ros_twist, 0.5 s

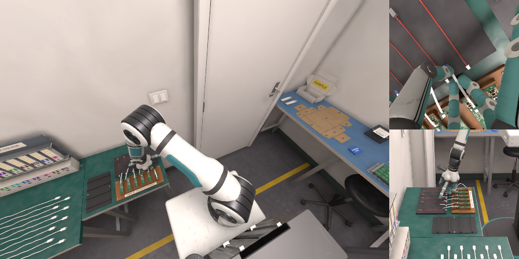R 528 298 821, 24 -1 -97, -97 3 -24, 12, tips 0 -15 146, 112 -36 130, 8 12 146, -8 10 146, -111 -36 131. Base. Camera 13 159 1731, 58 -26 -77, -40 -92 0

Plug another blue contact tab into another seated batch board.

twist: {linear: {x: 0.000, y: -0.001, z: 0.027}, angular: {x: 0.00, y: 0.00, z: 0.00}}
gripper: {position: 0.005}
thumb: {thumb_x: 0.000, thumb_y: 0.002, thumb_z: -0.001}
index: {index_x: -0.010, index_y: 0.004, index_z: 0.008}
middle: {middle_x: -0.002, middle_y: -0.002, middle_z: 0.000}
ring: {ring_x: 0.001, ring_y: 0.000, ring_z: 0.000}
little: {little_x: 0.002, little_y: 0.001, little_z: 0.002}
cmd_vel: {linear: {x: 0.000, y: 0.000}, angular: {z: 0.000}}
